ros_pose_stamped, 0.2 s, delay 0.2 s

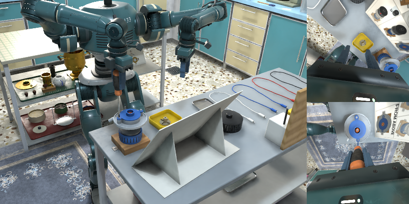R 476 -100 295, -1 0 -100, 94 34 -1, 29. L 391 224 252, 0 -1 -100, 70 -72 1, 47. Base. Camera 1437 -393 822, -78 35 -51, 40 92 2
right_pose: {position: {x: 0.4765, y: -0.1001, z: 0.2952}, orientation: {x: -0.575, y: -0.818, z: 0.004, w: 0.002}}
right_gripper: {position: 0.0289}
left_pose: {position: {x: 0.3913, y: 0.2237, z: 0.2515}, orientation: {x: 0.926, y: 0.377, z: -0.002, w: 0.005}}
left_gripper: {position: 0.0474}
base: {forward: 0.0000, left: 0.0000, turn_left: 0.000}

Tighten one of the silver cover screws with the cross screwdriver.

right_pose: {position: {x: 0.4729, y: -0.1013, z: 0.2975}, orientation: {x: -0.196, y: -0.981, z: -0.001, w: 0.001}}
right_gripper: {position: 0.0000}
left_pose: {position: {x: 0.3911, y: 0.2238, z: 0.2518}, orientation: {x: 0.926, y: 0.377, z: -0.002, w: 0.005}}
base: {forward: -0.0002, left: 0.0001, turn_left: 0.000}
